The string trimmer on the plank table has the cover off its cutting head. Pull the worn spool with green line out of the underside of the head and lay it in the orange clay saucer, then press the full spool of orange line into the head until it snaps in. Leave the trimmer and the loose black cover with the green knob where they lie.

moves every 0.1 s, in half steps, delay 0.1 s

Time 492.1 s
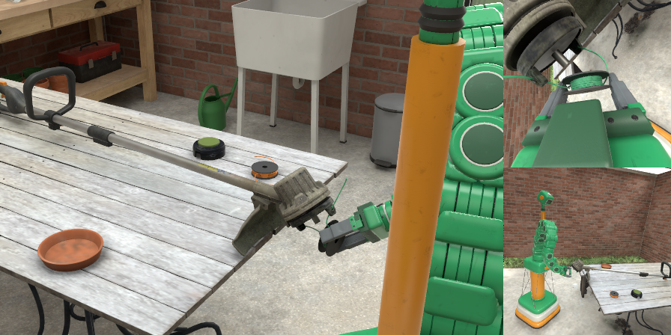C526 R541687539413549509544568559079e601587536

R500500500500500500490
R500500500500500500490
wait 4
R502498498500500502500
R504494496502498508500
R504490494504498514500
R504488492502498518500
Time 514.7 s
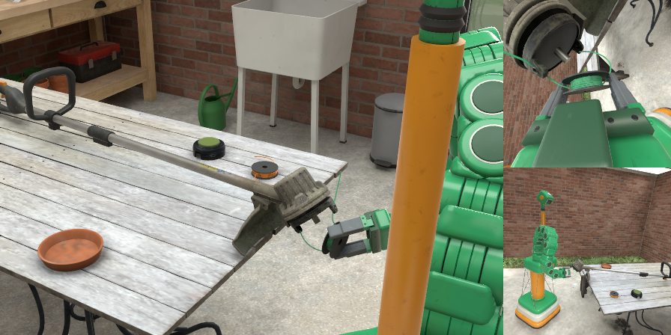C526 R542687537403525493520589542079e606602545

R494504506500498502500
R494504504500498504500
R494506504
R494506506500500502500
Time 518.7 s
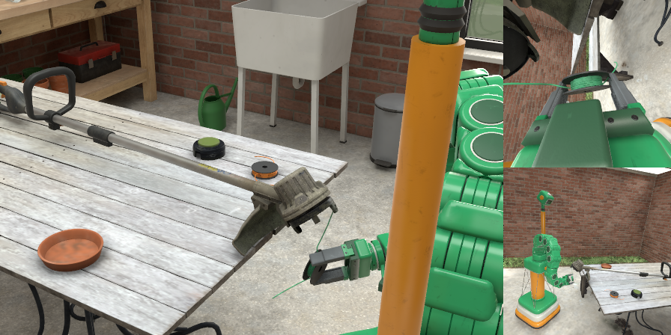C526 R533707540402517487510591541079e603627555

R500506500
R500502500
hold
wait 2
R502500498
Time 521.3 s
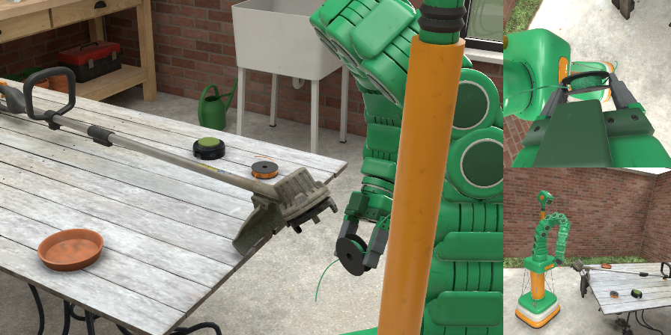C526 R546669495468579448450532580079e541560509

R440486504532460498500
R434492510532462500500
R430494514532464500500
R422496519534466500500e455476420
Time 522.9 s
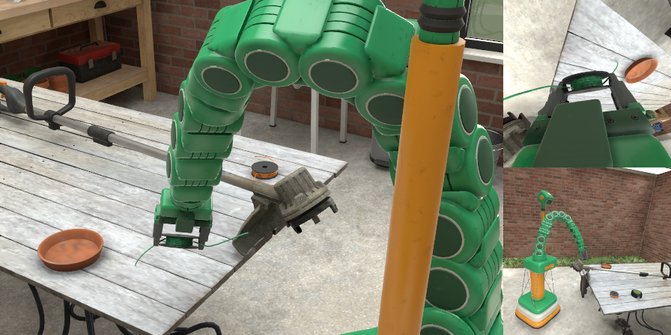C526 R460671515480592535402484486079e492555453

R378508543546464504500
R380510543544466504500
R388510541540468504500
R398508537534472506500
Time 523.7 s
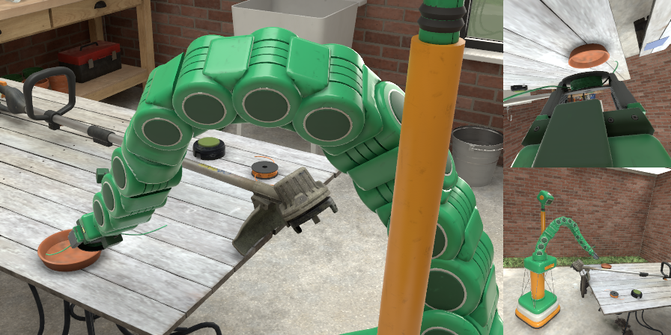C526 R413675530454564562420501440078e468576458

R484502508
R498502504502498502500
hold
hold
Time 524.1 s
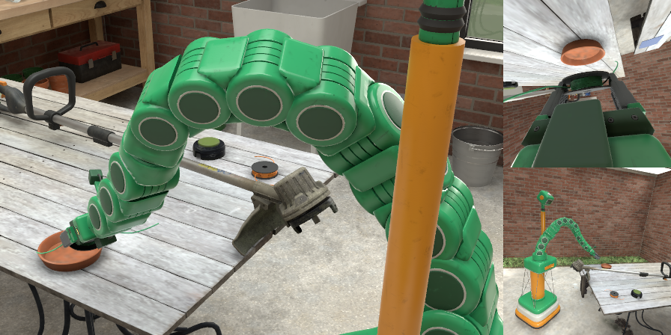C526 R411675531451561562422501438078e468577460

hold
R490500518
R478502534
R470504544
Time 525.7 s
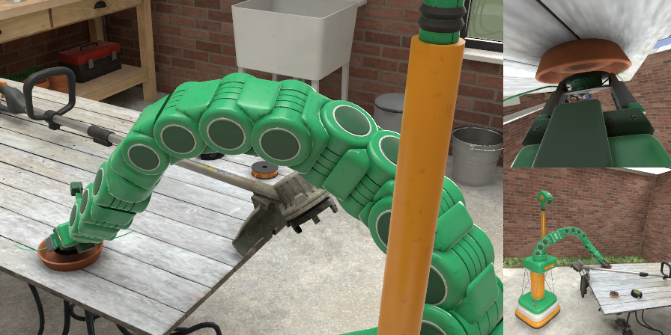C526 R393697558451561562421501438078e458602489

R502526502
R502518500
R502512502500500498510
R502508502500500498509
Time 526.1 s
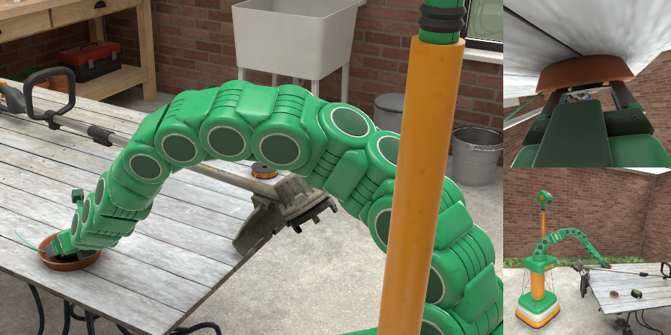C526 R392702559451561562422500438087e458607490

hold
hold
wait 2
R504488504498506494500
R504476506496510490500
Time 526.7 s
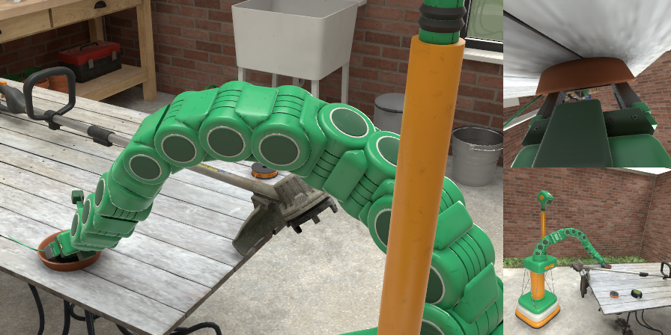C526 R393701559453562563421501439088e457605491

R506472506494512488500
R514470510494512486500
R520470516492512486500
R520468518492512488500
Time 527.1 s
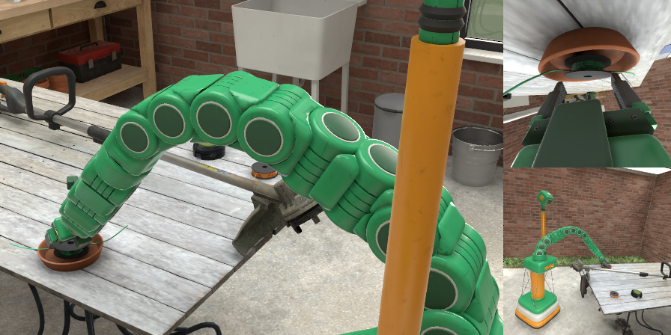C526 R394695561463568563417505445088e456598494

R520462522490512488500
R528452530488508488500
R536448536486506488500
R538438538484504490507
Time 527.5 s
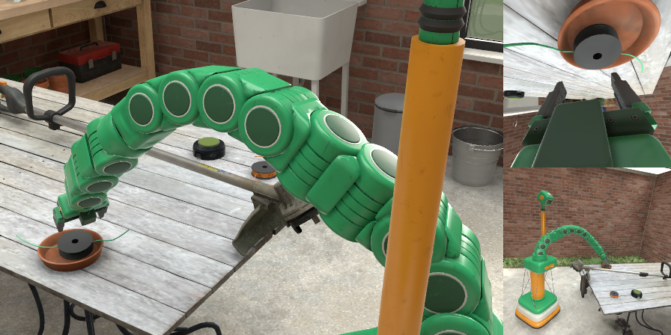C526 R401685568474578557414508450088e462588501

R552422542480498494500
R570418544480490496500
R584422545484488498500
R596428541490488502500
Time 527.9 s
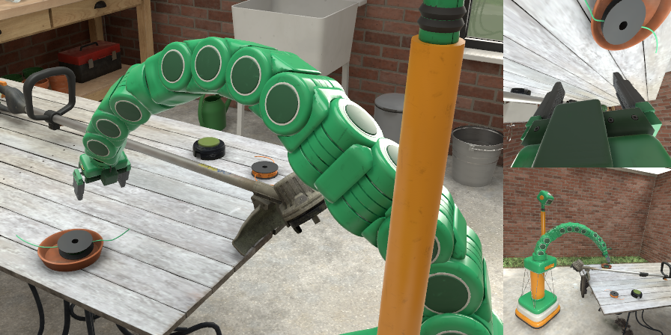C526 R416668577474586545417503445094e479574512

R606440541496490502500
R608444539502494504500
R610448545506498506500
R610452549510500506500
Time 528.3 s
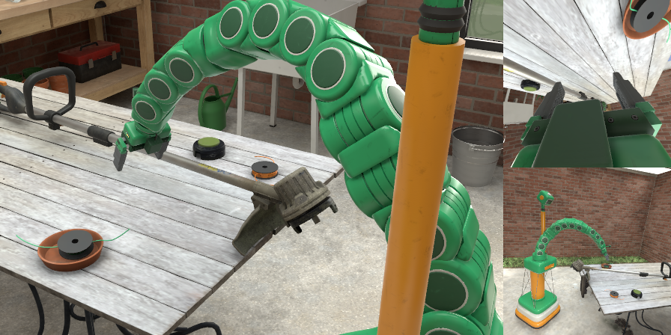C526 R439655585468584544420501441094e505561521

R608460557512506506500
R604470559512510508500e588476519
R602486561510512508500
R596496559508512508500
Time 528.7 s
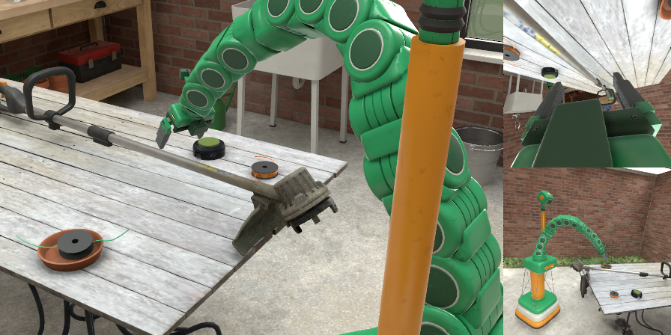C526 R459649596466578553417501445094e519556524

R596506561506514506500
R592516557506514506500
R588522555506514506500
R588526555504512504500
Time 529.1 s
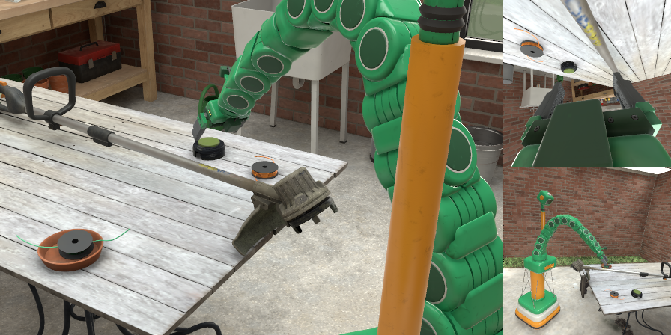C526 R482652611469573561411500455094e529555529

R586528557504510504500
R582532561506508504500
R580534567508508504500e508542534
R575538573510506504500e514552542
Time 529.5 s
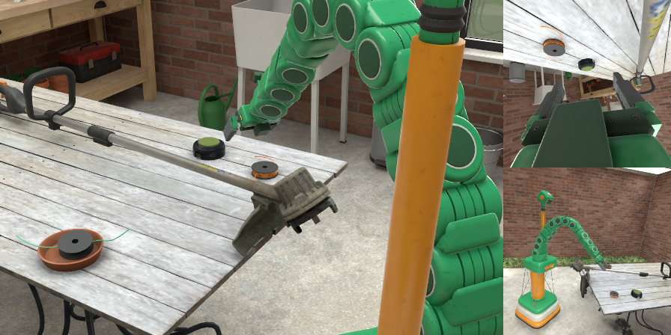C526 R501659625472570566408498462094e533562536

R571542580514502502500e516564546
R555550582516498504500e514580550
R537558580516494504500e514592550
R514558570514492504500
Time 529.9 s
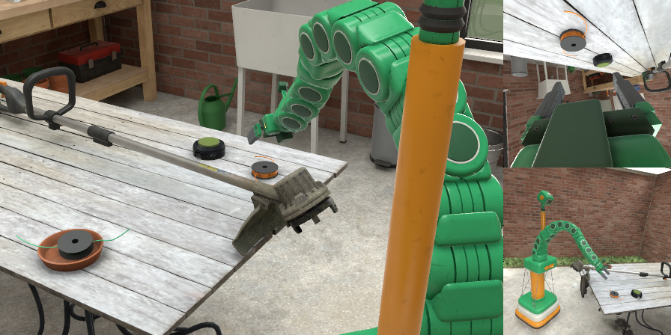C526 R513669640470564571408500462094e537574545

R498556556512492504500
R490546540510494504500
R488534528508494504500
R492518516
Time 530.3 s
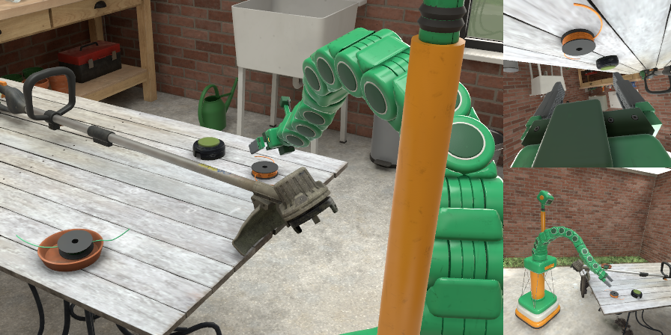C526 R513681652465558574410501457094e541594555

hold
hold
hold
R498502502
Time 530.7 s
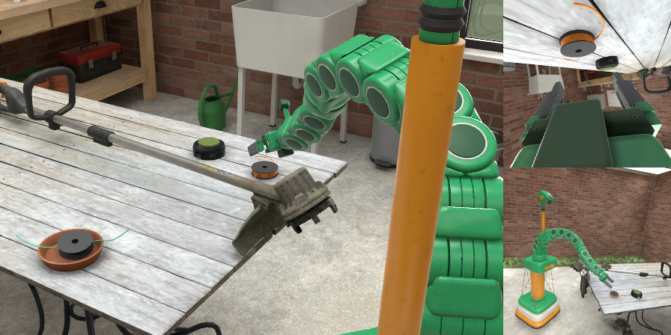C526 R512682653464557574410501456094e541595556

R498510510500494500500
R496520516500488500500
R494530522500484500500
R492534524500484500500
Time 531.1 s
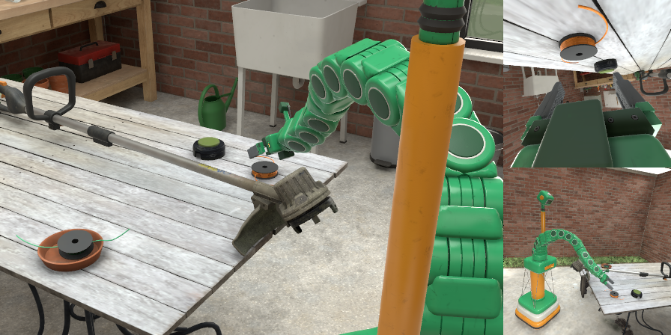C526 R511686656460557572413501451094e544598559

R494542524500484500500
R496548524502486502500
R496542520502492502500
R498540514
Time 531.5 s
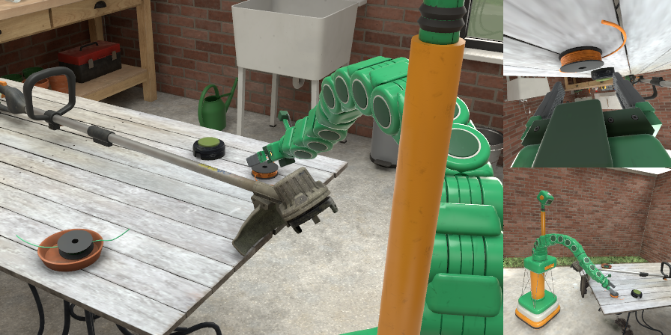C526 R510697661452557567419501441094e553611569

R500530510
R502520506
R500512504
R500508502
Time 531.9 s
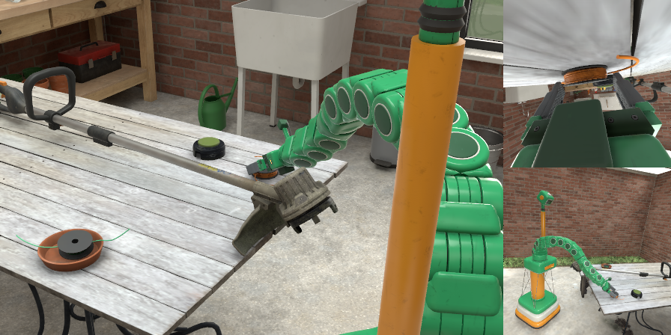C526 R510702663452557567419501441094e554616571

hold
hold
hold
R500500498500500500460
R500500498500500500460
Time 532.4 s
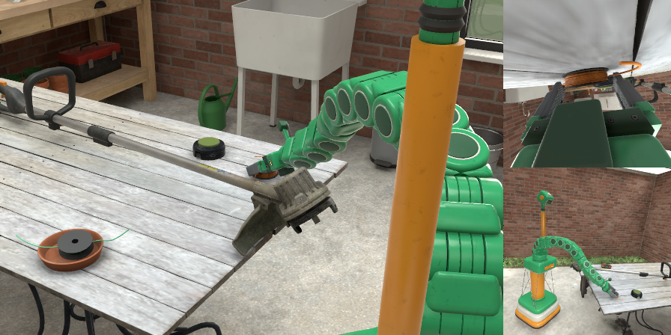C526 R510702663452556567419501441094e554617571

R500500500500500500460
R500500500500500500490
R500500500500500500490
R498500500500500500490
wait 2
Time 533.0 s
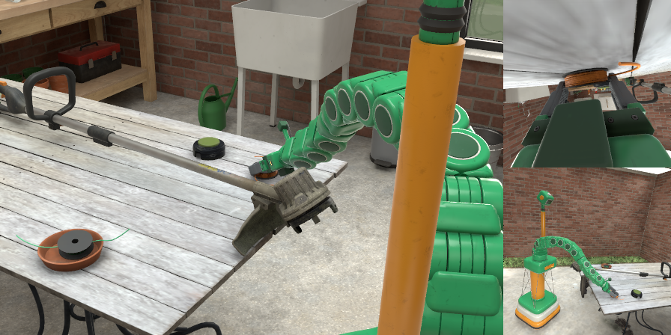C526 R510702663452556567419501442079e554617571

hold
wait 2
R500490500496502508500
R500482498492504516500
R502474494486506524500
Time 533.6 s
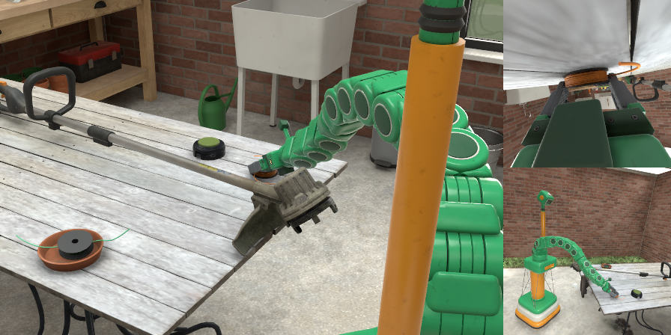C526 R510701663450556566418494443079e555615571

R502468488482506530500
R508460480474506534500
R518456472466508536500
R526454460460508536500
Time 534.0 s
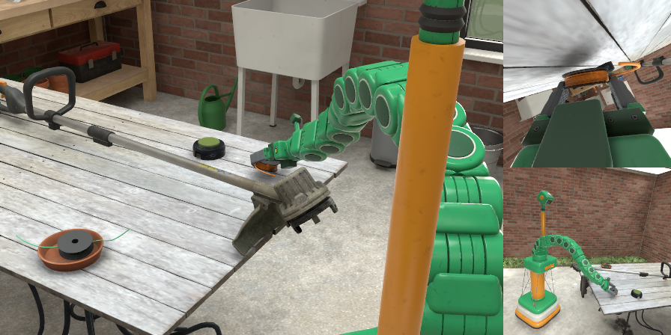C526 R511694659441553561419468451079e559611571

R532460452456508534500
R536464444452508532500
R542466440450508528500
R546468436450508526500
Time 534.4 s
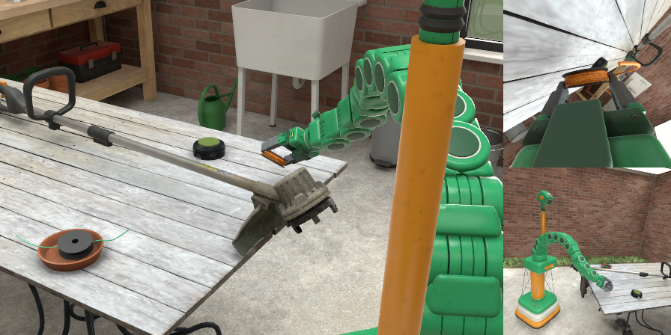C526 R519684646431556546430432477079e572598568

R548476432448510524500
R549482426446510522500
R551482426446510522500
R551484426446510522500
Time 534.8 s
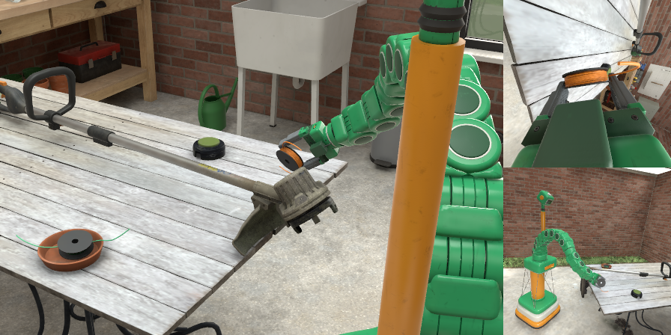C526 R530680630424558531443419513079e583590564

R551488424446510520500
R551494422448508520500
R551498422446508520500
R551502422446510520500
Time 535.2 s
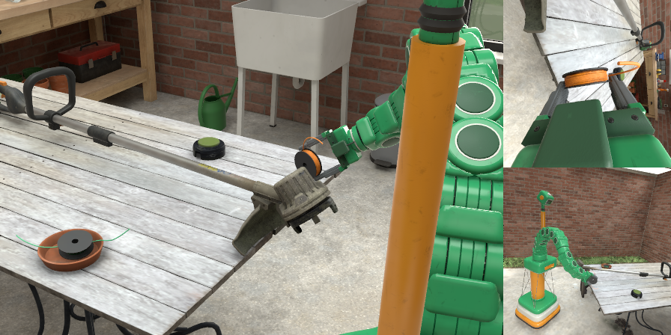C526 R541678614418554516459423549079e595588560

R549504420446508520500
R549504422446508522500
R547502424446508522500
R545504424446508522500
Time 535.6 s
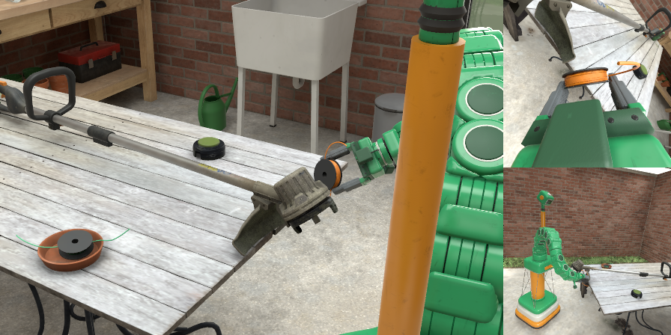C526 R550678598411545505474441576079e606590558

R543504424448508520500
R541504422448508520500
R539504422446508522500
R533502420446506522500
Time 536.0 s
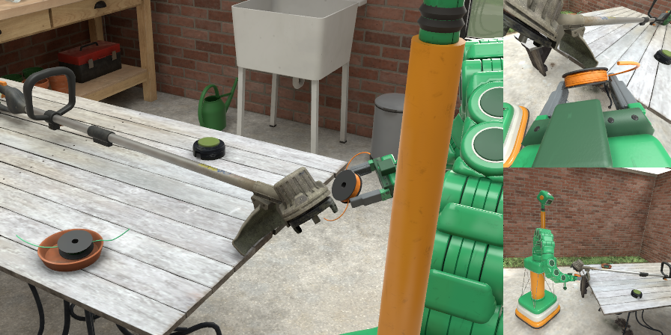C526 R559679581405531497488472595079e619596555

R529500422446506520500
R523498424446506520500
R515496422448504522500e550542478
R507496426452504520500
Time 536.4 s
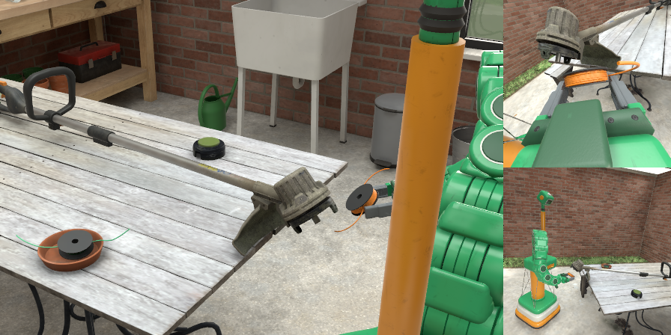C526 R564679562401510494495516599079e634606548

R502496434456502520500
R498494444462500518500
R494494452468500514500
R494496464474500510500
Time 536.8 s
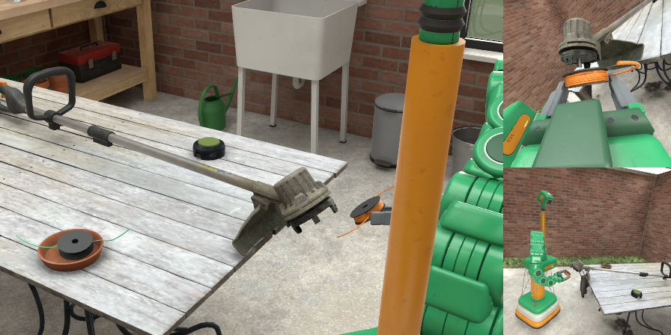C526 R564677551400497495494541591079e638612545

R496498476482498508500
R498498488492498506500
R500498496498500502500
hold
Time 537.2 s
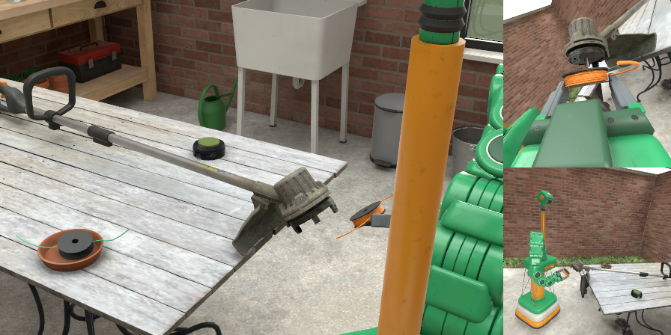C526 R563677546401491495491550586079e639616544

hold
R488506496502502498500
R476514490504506496500
R466518486506508496500
